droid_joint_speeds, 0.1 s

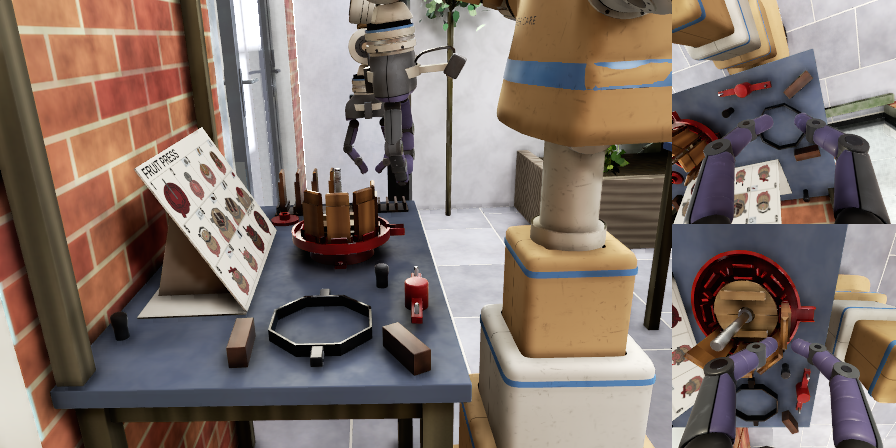R joints 110 13 -121 107 -60 12 2, 354 -149 189, -2 0 -100, -100 1 2, 14, tips 0 -15 146, 0 15 147. L joints 128 36 -124 124 -62 25 70, 310 247 275, -9 -6 -99, 23 97 -8, 22, tips 0 19 146, 0 -19 146. Torso joints 592. Base. Camera 353 950 441, 7 -94 -32, -100 -5 -5

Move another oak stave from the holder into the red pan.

[0.46, 0.11, 0.29, 0.23, -0.25, 0.34, 0.15, 0.87, 0.000, 0.000, 0.000, 0.000, 0.000, 0.000, 0.00, 0.00, 0.00, -0.01, 0.00, 0.00, 0.00, 0.83, 0.000, 0.000, 0.000, 0.000, 0.000, 0.000, 0.000, 0.000, 0.000, 0.00]
